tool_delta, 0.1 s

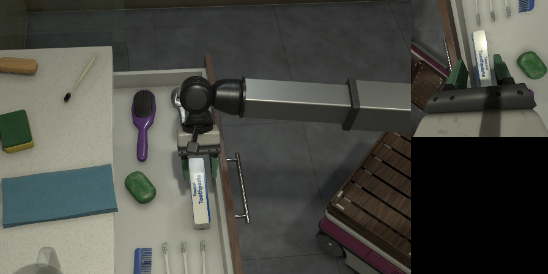R 41 1103 675, 8 81 -58, -99 3 -10, 53. Camera 1895, 4 82 57, 100 -5 0

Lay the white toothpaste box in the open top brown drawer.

R512486455491502494500
